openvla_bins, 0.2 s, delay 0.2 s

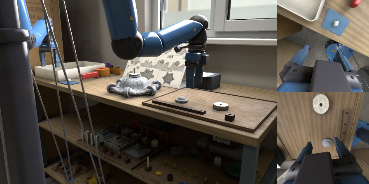R 223 -36 926, 1 97 26, -58 21 -79, 77. L -489 -152 1289, 1 97 26, 90 10 -43, 94. Base. Camera 296, -1 -97 -25

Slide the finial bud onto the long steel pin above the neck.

152 141 109 128 134 131 208 128 128 128 128 128 128 255 128 128 128
